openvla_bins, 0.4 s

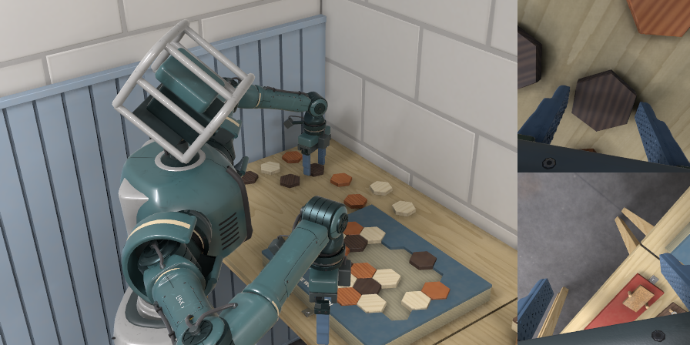R 117 253 1315, 4 86 51, 12 -51 85, 110. L 171 -21 2258, 3 86 51, 62 -42 67, 68. Base. Camera 1153, -4 -86 -51

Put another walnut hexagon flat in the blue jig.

128 128 128 128 128 128 255 128 129 129 128 129 129 116 128 128 128
